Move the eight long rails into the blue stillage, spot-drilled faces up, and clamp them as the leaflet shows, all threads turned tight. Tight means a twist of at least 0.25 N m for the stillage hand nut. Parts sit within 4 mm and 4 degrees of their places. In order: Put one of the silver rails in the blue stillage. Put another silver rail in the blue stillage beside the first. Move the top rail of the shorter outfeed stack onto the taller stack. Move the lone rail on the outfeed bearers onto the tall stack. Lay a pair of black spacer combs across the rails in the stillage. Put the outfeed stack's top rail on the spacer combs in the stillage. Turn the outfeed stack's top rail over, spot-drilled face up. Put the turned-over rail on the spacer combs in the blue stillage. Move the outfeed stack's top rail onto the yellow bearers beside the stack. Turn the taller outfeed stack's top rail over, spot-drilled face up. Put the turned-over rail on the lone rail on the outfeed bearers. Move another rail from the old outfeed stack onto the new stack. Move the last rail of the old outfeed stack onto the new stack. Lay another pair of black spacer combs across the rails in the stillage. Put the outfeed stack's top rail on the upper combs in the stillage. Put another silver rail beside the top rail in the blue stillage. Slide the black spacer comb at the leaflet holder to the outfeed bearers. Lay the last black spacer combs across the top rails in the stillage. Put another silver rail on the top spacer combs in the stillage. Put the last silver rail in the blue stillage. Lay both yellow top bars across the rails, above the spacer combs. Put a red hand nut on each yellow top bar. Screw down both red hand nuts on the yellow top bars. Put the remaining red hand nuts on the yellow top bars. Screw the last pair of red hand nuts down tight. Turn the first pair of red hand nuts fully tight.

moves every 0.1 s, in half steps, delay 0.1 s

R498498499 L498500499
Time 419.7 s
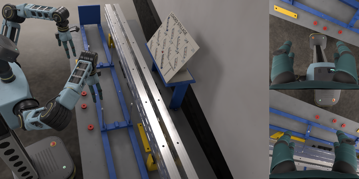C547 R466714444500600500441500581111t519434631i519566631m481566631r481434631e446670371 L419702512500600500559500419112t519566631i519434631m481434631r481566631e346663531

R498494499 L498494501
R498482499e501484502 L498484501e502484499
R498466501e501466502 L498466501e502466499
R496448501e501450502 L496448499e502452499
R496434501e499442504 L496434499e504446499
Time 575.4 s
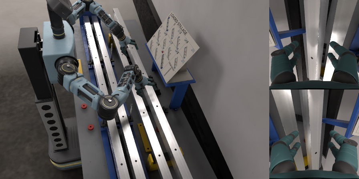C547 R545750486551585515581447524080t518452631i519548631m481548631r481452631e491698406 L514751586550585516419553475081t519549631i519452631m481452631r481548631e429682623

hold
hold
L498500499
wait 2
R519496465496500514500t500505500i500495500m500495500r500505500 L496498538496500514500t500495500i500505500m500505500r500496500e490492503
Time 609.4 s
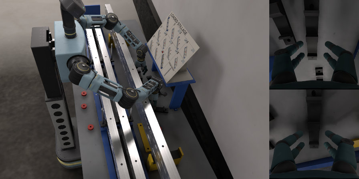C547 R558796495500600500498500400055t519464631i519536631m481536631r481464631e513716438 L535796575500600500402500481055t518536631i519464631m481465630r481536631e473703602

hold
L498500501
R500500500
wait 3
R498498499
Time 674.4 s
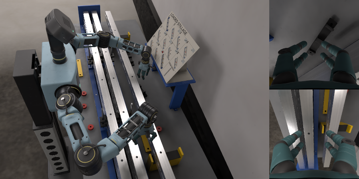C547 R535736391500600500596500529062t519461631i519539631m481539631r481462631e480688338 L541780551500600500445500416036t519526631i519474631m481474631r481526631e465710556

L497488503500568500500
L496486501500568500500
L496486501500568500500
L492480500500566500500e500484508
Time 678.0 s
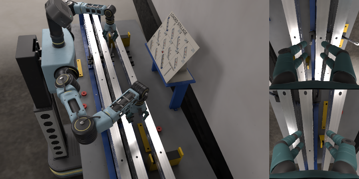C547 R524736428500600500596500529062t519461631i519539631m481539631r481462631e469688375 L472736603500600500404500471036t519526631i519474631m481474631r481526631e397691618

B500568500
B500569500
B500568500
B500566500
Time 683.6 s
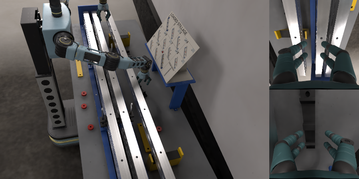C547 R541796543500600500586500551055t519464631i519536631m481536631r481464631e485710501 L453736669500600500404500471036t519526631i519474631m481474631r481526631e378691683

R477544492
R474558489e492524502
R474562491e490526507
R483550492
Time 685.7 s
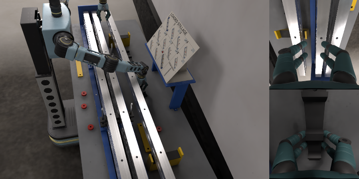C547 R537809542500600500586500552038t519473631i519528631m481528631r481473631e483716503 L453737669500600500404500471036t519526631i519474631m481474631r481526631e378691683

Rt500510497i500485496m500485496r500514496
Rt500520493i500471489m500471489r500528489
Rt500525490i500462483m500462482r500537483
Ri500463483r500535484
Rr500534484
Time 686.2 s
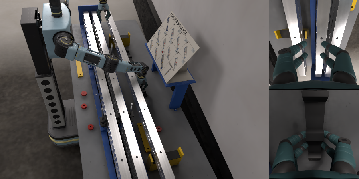C547 R537809542500600500586500552033t519477630i519526631m481526631r481476630e483716503 L453737669500600500404500471036t519526631i519474631m481474631r481526631e378691683

hold
R501488498t500522491
R511466501
R520436505
R521410507500502500500
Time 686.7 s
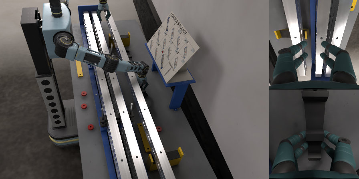C547 R539805543500600500586500552033t519477630i519526631m481526631r481476630e483714503 L453737669500600500404500472036t519526631i519474631m481474631r481526631e378691683

R514388504500504500500
R507372502500506500500e516428462
R498364494500508500500e514424453
R490362488500508500500e508424448
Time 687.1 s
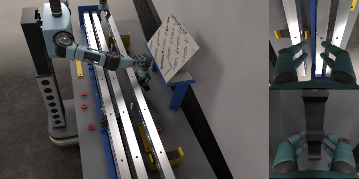C547 R541786543501600500587499549033t519477630i519526631m481526631r481476630e486703496 L453737669500600500404500471036t519526631i519474631m481474631r481526631e378691683

R476368474501510502500e500426435
R459376458501510502500
R443392439501510502500
R428410423501510502500
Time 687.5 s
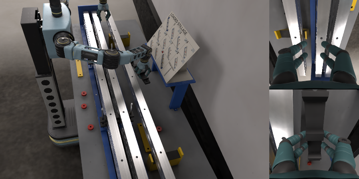C547 R536765538501600500590499544033t519477630i519526631m481526631r481476630e485692483 L453737669500600500404500472036t519526631i519474631m481474631r481526631e378691683

R419428413499510502500
R413438406499510502500
R411444405499510502500
R410448403501510502500
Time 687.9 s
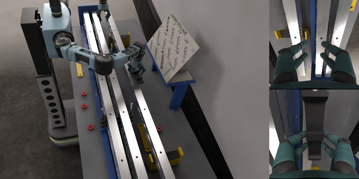C547 R523754524502600500592499539033t519477630i519526631m481526631r481476630e476687463 L453736668500600500404500471036t519526631i519474631m481474631r481526631e378691683

R408450403501510502500
R408450403499508504500
R408448403499508504500
R411448405499508504500
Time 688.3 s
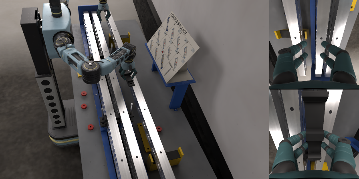C547 R508746508501600500594499535033t519477630i519526631m481526631r481476630e461687447 L453736668500600500404500472036t519526631i519474631m481474631r481526631e378691683

R411450407499510502500
R414452408499510502500
R426460423499508502500
R450474450
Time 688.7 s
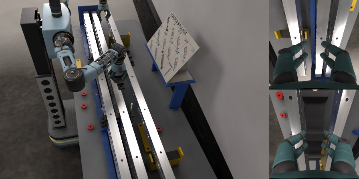C547 R494738493501600501595498530033t519477630i519526631m481526631r481476630e442691436 L453736668500600500404500472036t519526631i519474631m481474631r481526631e378691683

R475486476
R491494490
hold
R498498499
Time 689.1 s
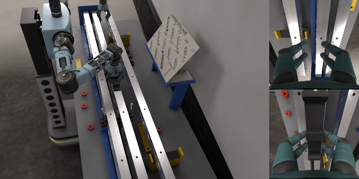C547 R491736490500600500596500529033t519477630i519526631m481526631r481476630e439692435 L453736668500600500404500472036t519526631i519474631m481474631r481526631e379691683

hold
hold
hold
hold
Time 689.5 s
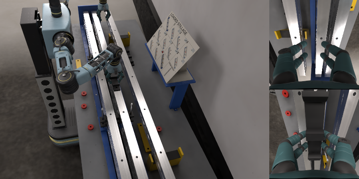C547 R491736490500600500596500529033t519477630i519526631m481526631r481476630e439692435 L453736668500600500404500472036t519526631i519474631m481474631r481526631e378691683

hold
R498498501
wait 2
B501497500
B503488500
R499500498 B506476500
B510464500
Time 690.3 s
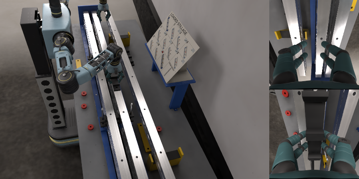C547 R492736489500600499596500529033t519477630i519526631m481526631r481476630e441692431 L454737667501600500404500471036t519526631i519474631m481474631r481526631e381691678

B513453499
B515445499
B517440499
B517438500
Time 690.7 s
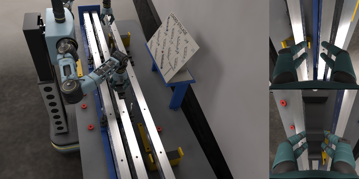C547 R504736469500600500596500529033t519477630i519526631m481526631r481476630e453692412 L466736647500600500404500472036t519526631i519474631m481474631r481526631e393691659

B516439500
B515444499
B514451499
B511460500
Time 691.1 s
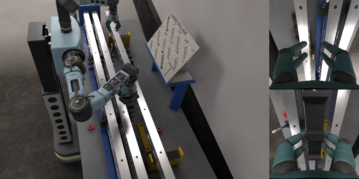C547 R517737447500600500596500529033t519477630i519526631m481526631r481476630e465692391 L480736625500600500404500472036t519526631i519474631m481474631r481526631e406691638

B508471500
B504484500
Rt500522492i500463482m500462482
hold
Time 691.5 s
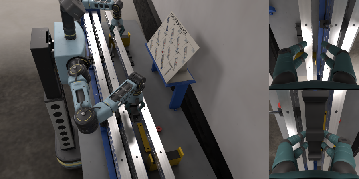C547 R523737437500600500596500529033t519477630i519526631m481526631r481476630e470692383 L486736616500600501404500472036t519526631i519474631m481474631r481526631e410691631

hold
hold
hold
hold
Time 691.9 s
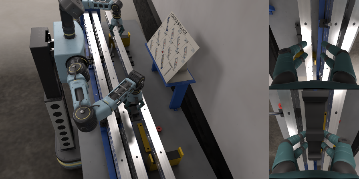C547 R522736439500600500596500529033t519477630i519526631m481526631r481476630e470692384 L485737617500600500404500472036t519526631i519474631m481474631r481526631e410691631

hold
hold
hold
hold
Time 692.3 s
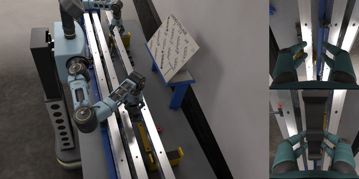C547 R522736438500600500596500529033t519477630i519526631m481526631r481476630e470692383 L485736617500600500404500472036t519526631i519474631m481474631r481526631e410691631

hold
L522524521t500506500i500494500m500494500r500506500
L547550543t500510500i500490500m500490500r500510500
L567570562500502500500
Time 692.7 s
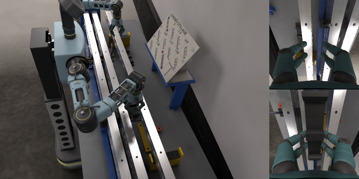C547 R522736438500600500596500529033t519477630i519526631m481526631r481476630e470692383 L487738618500600500404500472042t519529631i519472631m481471631r481528631e413692631

L575578566
L575580568
L573580567m500499500
L569586561501502498500
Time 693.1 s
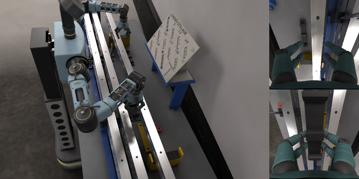C547 R522736438500600500596500529033t519477630i519526631m481526631r481476630e470692383 L499751629499600499404499473055t519536631i519465631m481464631r481535631e424696631

L564592557
L553602549
L542612540
L528620527e554538478
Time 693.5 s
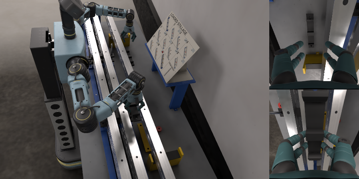C547 R522736438500600500596500529033t519477630i519526631m481526631r481476630e470692383 L510766638499600499404499473056t519536631i519464631m481464631r481536631e436702628

L517624516
L507622509
L501616504
L498586501
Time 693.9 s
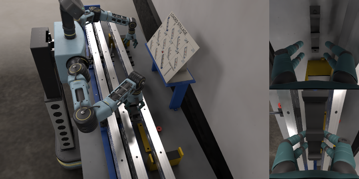C547 R522736438500600500596500529033t519477630i519526631m481526631r481476630e470692383 L513787641499600499404499473056t519536631i519464631m481464631r481536631e443709624

L498550501
L499520498
L498506499502502499500
hold
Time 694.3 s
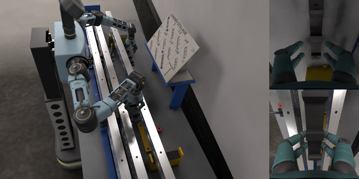C547 R522736438500600500596500529033t519477630i519526631m481526631r481476630e470692383 L513795641500600499404500473056t519536631i519464631m481464631r481536631e444712622

hold
hold
L493524498500498500500
L489546497500496500500
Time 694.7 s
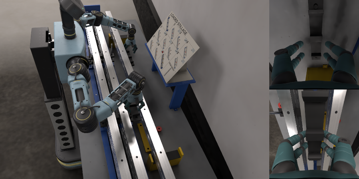C547 R522736438500600500596500529033t519477630i519526631m481526631r481476630e470692383 L513796641500600500403500474056t519536631i519464631m481464631r481536631e444712622

L486560496500494500500
L489558497
L493548498
L495540497
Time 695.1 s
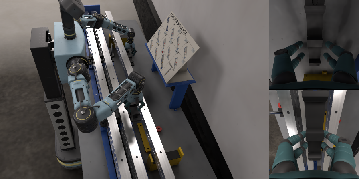C547 R522736438500600500596500529033t519477630i519526631m481526631r481476630e470692383 L512806641500600500404499471056t519536631i519464631m481464631r481536631e446717620

L498526499
hold
hold
hold
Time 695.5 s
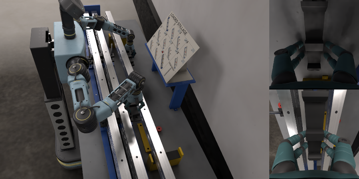C547 R522736438500600500596500529033t519477630i519526631m481526631r481476630e470692383 L512809640500600500404500471056t519536631i519464631m481464631r481536631e447718618

hold
Lt500495500i500505500m500505500r500495500
hold
Lt500495500
Lt500495500i500505500m500505500
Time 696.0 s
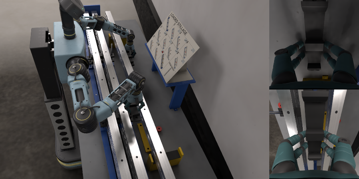C547 R522736438500600500596500529033t519477630i519526631m481526631r481476630e470692383 L512809640500600500404500471050t519532631i519466631m481467631r481535631e447718618

Lt500495500i500505500m500505500r500495500
Lt500495500i500500501m500505500r500499500
Lt500495500i500499500m500505500
Lt500495500m500505500r500501500
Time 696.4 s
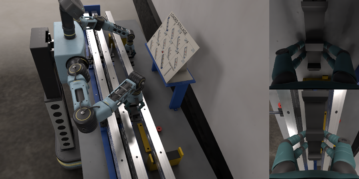C547 R522736438500600500596500529033t519477630i519526631m481526631r481476630e470692383 L512809640500600500404500471044t519527631i519467631m481470631r481533631e447718618

Lt500501500m500505500
Lt500499500i500502500m500502500r500498500
Lt500490497i500517497m500516496r500483497
Lt500479493i500531490m500530489r500468490
Lt500474490i500537485m500537483r500463485
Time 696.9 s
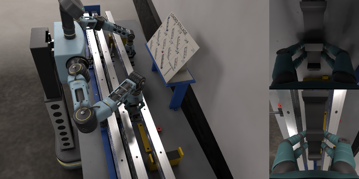C547 R522736438500600500596500529033t519477630i519526631m481526631r481476630e470692383 L512809640500600500404500472035t519524630i519473630m481475630r481526630e447718618

Lr500469487
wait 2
L496488499
L496462499
L498428499500506500500
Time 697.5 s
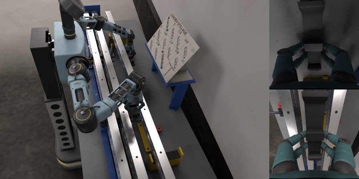C547 R522736438500600500596500529033t519477630i519526631m481526631r481476630e470692383 L512808640500600500404500471034t519523630i519474630m481475630r481525630e446718619

Rt500521493m500462481 L498396499500514500500e468448534
L498374499500526500500e466438535
L498362499500534500500
L498356499498540501500
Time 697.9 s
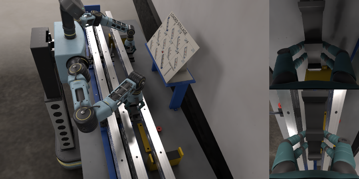C547 R522736438500600500596500529033t519476630i519526630m481526631r481476630e470692383 L512792640500600501402501480034t519523630i519474630m481475630r481525630e440708625

L498354499498542501500
L498354492498546501500
L495356481499550502500
L491366459499558502500
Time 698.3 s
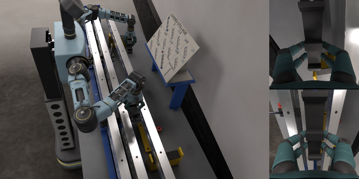C547 R522736438500600500596500529033t519476630i519526630m481526631r481476630e470692383 L512769640501600500400501505034t519523630i519474630m481475630r481525630e435701628

L483382432499564502500
L468404409501570502500
L450426396500574500500
L430442393498576501500
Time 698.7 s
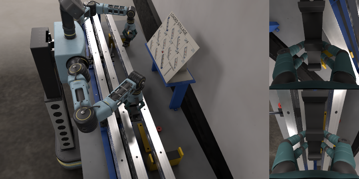C547 R522736438500600500596500529033t519476630i519526630m481526631r481476630e470692383 L509750629501600501408500540034t519523630i519474630m481475630r481525630e430696630

L413454398499576502500
L400460404499576502500
L392466406499574502500
L391468410499574502500
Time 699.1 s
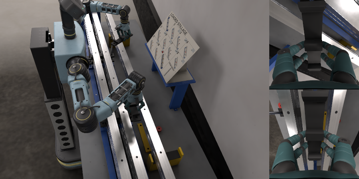C547 R522736438500600500596500529033t519476630i519526630m481526631r481476630e470692383 L495743612501600501433500575034t519523630i519474630m481475630r481525630e418693631

L392470412497572505500
L411476427497560505500
L439484453497538503500
L469492478
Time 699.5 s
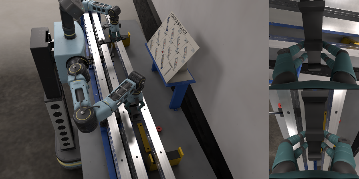C547 R522736438500600500596500529033t519476630i519526630m481526631r481476630e470692383 L479738599501600501466499594034t519523630i519474630m481475630r481525630e409691631

L487496491499508502500
hold
hold
hold
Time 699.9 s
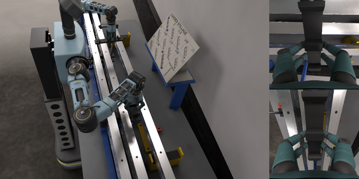C547 R522736438500600500596500529033t519476630i519526630m481526631r481476630e470692383 L476738597500600500471500596034t519523630i519474630m481475630r481525630e408691631

R496498507500478500500
R494500514500456500500
R493500521500440500500
R494500523500434500500
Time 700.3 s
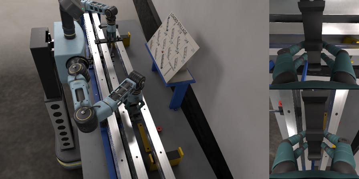C547 R522737440500600500591500542033t519476630i519526630m481526630r481476630e471691384 L476738597500600500471500596034t519523630i519474630m481475630r481525630e408691631

R494500523500432500500 L498498499
R494500523500432500500
R492500523500432500500
R492500523502432499500
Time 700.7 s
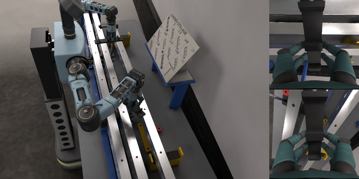C547 R521737443500600500568500573033t519476630i519526630m481526630r481476630e474691385 L476738597500600500471500596034t519523630i519474630m481475630r481525630e408691631

R494500524502432499500
R494500523500432500500
R494500523500434500500
R494500523500432500500
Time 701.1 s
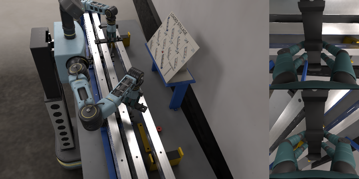C547 R521737447500600500534500594033t519476630i519526630m481526630r481476630e476690386 L476738597500600500471500596034t519523630i519474630m481475630r481525630e408691631

R494500523500432500500
R492500523500432500500
R492500523500434500500
R493500521500440500500
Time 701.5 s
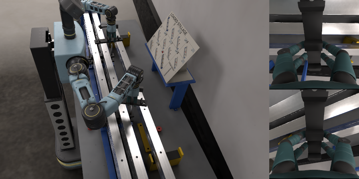C547 R520737451500600500496500600033t519476630i519526630m481526630r481476630e479690387 L476738597500600500471500596034t519523630i519474630m481475630r481525630e408691631

R496500516500456500500
hold
R497498503500490500500
hold
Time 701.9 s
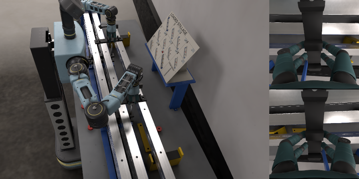C547 R520738454500600500472500596033t519476630i519526630m481526630r481476630e481689388 L476738597500600500471500596034t519523630i519474630m481475630r481525630e408691631

hold
hold
B499500500
B490500500
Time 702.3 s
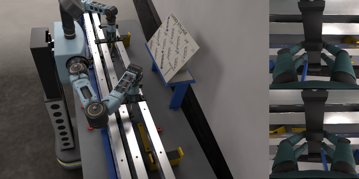C547 R519738454500600500471500596033t519476630i519526630m481526630r481476630e481689388 L476738597500600500471500596034t519523630i519474630m481475630r481525630e408691631

B476500500
B463500500
B461500500
L489496497499500498500 B470500500
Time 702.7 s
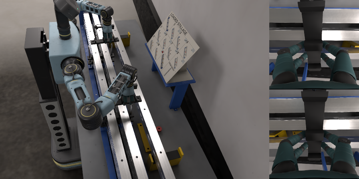C547 R506737450500600500472500596033t519476630i519526630m481526630r481476630e468689384 L463737593500600500471500596034t519523630i519474630m481475630r481525630e395691627

B486500500
hold
hold
R507502502501498502500
